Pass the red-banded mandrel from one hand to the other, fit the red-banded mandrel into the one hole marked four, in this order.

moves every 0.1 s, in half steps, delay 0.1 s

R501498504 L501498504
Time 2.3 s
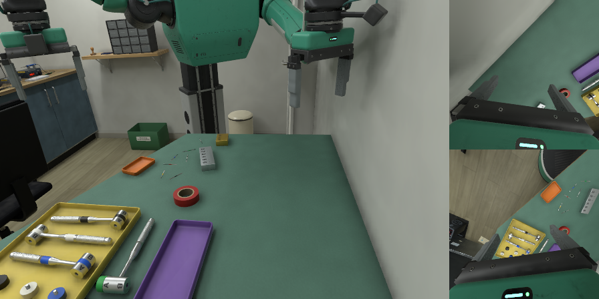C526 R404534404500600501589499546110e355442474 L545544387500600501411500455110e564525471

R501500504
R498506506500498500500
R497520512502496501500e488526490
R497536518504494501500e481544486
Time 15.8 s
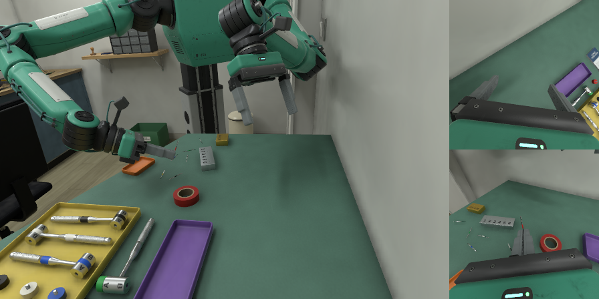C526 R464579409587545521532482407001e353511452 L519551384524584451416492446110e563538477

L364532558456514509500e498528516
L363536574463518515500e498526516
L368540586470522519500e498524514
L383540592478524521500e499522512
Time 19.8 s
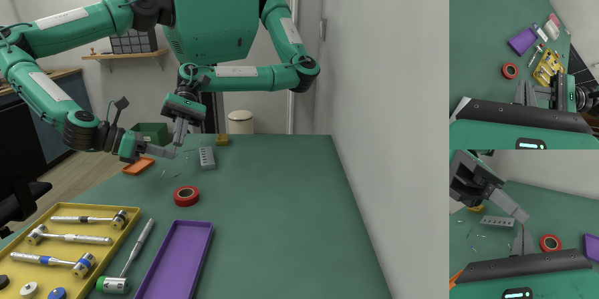C526 R464579409587545521532482407001e354511452 L467573408488556418414453480001e561549483

hold
hold
R501498502500500500519
hold
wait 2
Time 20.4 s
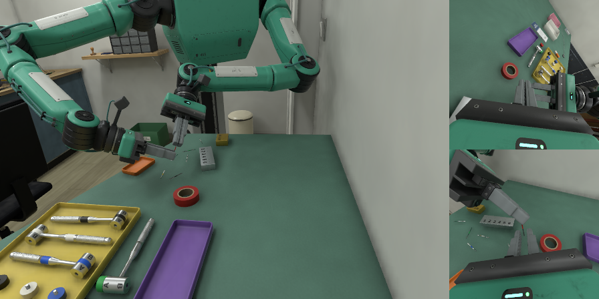C526 R464579409587545521532482407020e354512452 L466573408488556418414452480001e561549483

R496494501
R488486499
R479476494 L504498507501500498500
R470468490 L508502515504500495500
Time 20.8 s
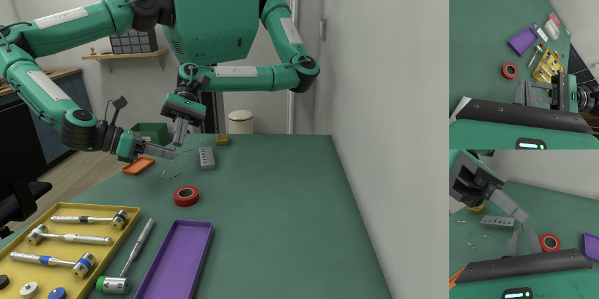C526 R462578408587545521532482407020e353510453 L466573408488556418414452480001e561549483

R466466488 L518506526510500488500
R470470490 L530512542516498481500
R477476494 L535518553519498476500e509490496
R485484496 L536522556520498474500e508490494
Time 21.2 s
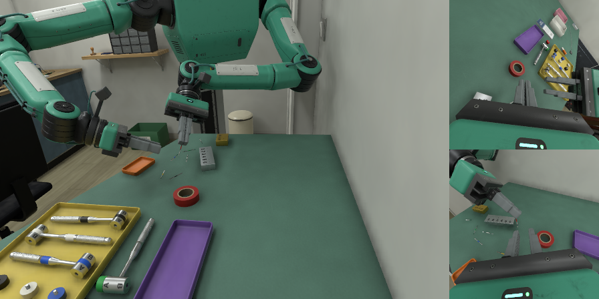C526 R455571405587545521532482407020e350503455 L471575414495564423410464476001e563548483

R492490500 L539524554520498474500e505494497
L539526554522498475500e502498499
L534524551519498476500e499498498
L528522543517498478500
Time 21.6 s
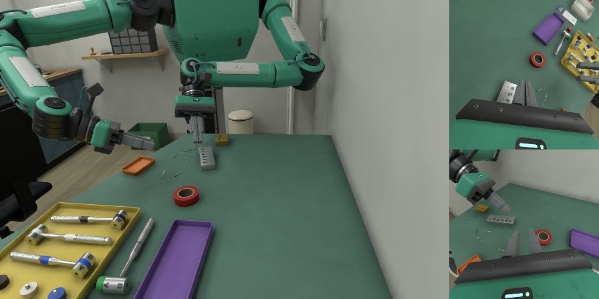C526 R453570405587545521532482407020e350502456 L479581426509574433405486471001e565548483

L521518531513498483500
R501498502 L513514520510498488500
L509510513506500493500
L504504507
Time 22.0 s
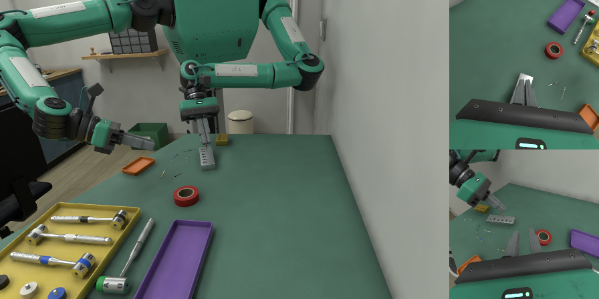C526 R453570405587545521532482407020e350503455 L483584432518578440405499470001e564548483

hold
hold
hold
L501500502
hold
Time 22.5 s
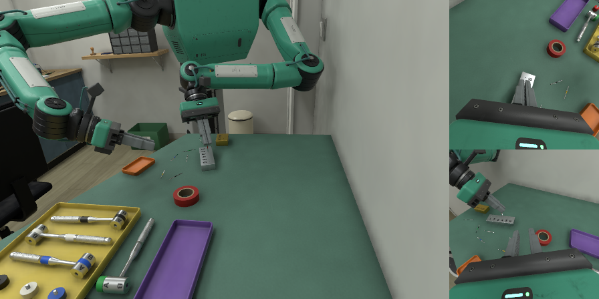C526 R453570405587545521532482407020e350503455 L483585432519578441405500470001e564548483

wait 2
L501500502
L501504502
L501508504
L501508504
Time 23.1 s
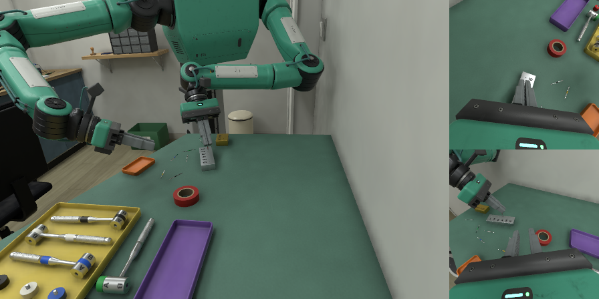C526 R453570405587545521532482407020e350503455 L483586432519578441405500470001e564549483

L501506502
hold
L499502502
L499504502
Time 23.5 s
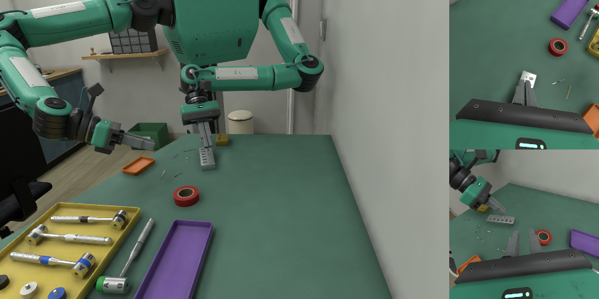C526 R453570405587545521532482407020e350503455 L483587432519578440405500470001e564549483

L501504502
L501504502
L501504502
L501506502
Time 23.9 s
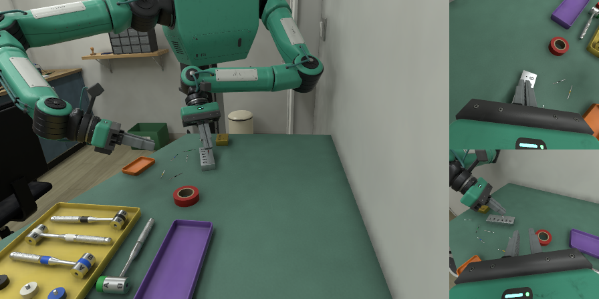C526 R453570405587545521532482407020e350503455 L483589432519578441405500470001e564550484

L499508502
L499508502
L501506504
L501506504
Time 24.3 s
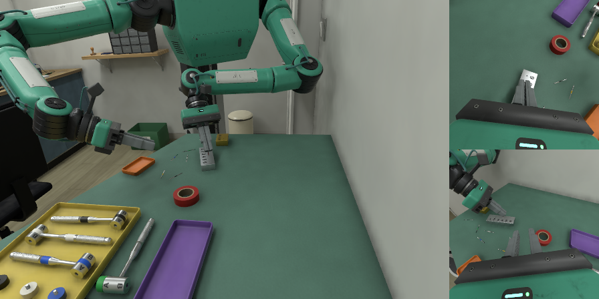C526 R453570405587545521532482407020e350503455 L483591432519578441405500470001e564551484

L501504502
hold
hold
L501498502500500500500
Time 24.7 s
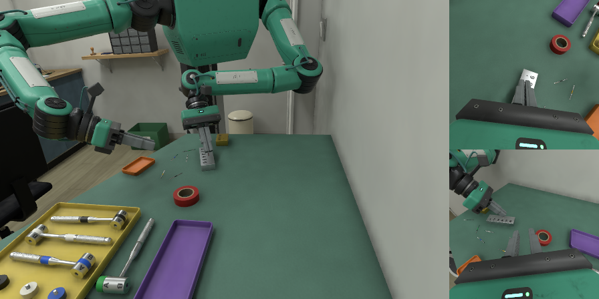C526 R453570405587545521532482407020e350503455 L483591432519578440405500470001e564551485

hold
hold
hold
L501498502500500500519
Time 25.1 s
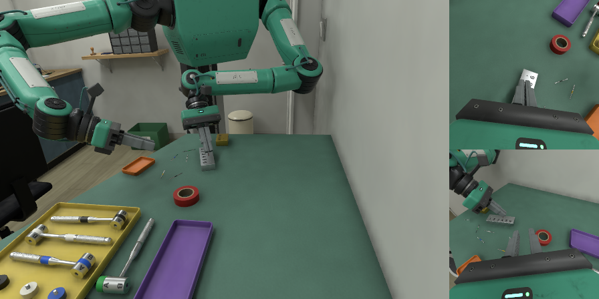C526 R453570405587545521532482407020e350503455 L483591432519578440405500470001e564551485

hold
hold
L499498502
hold
L500496508
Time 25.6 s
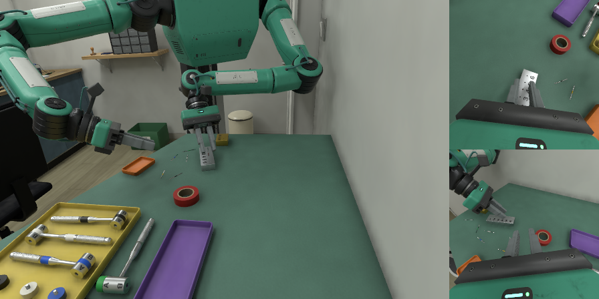C526 R453570405587545521532482407020e350503455 L483591432519578440405500470020e564551484

L498490514
L494476523
L491462533
L489454539
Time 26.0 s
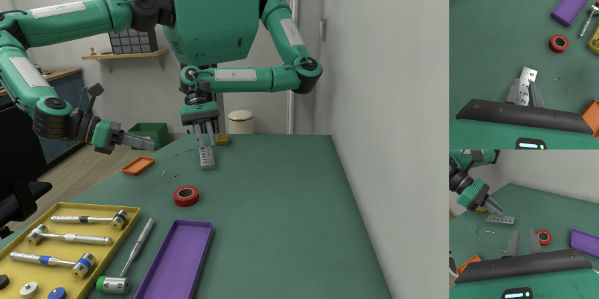C526 R453570405587545521532482407020e350503455 L482588435519578440405500470020e564551484

L489452539e486490490
L492462529
L497476520
L499488510
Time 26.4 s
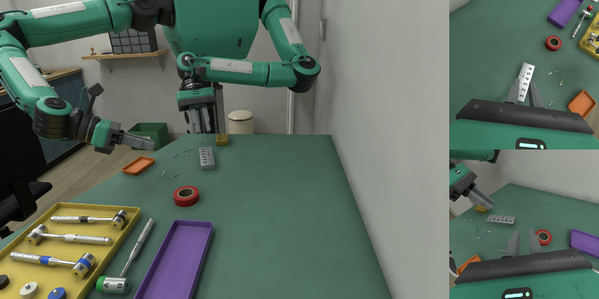C526 R453570405587545521532482407020e350503455 L480579442518578440405500470020e562550483

hold
hold
hold
hold
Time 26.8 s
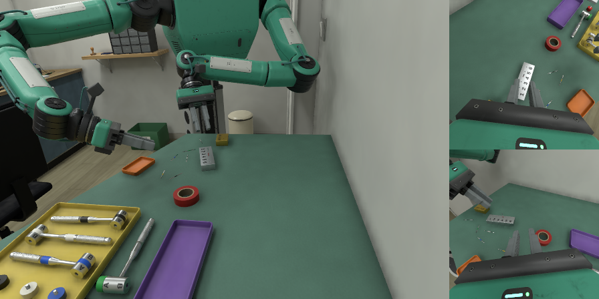C526 R453570405587545521532482407020e350503455 L480578443519578440405500470020e561550483

hold
hold
hold
hold
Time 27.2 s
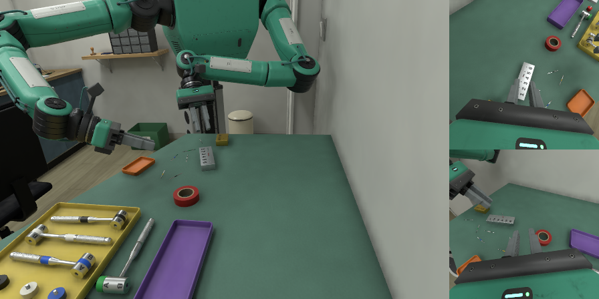C526 R453570405587545521532482407020e350503455 L480578443519578440405500470020e561550483

done
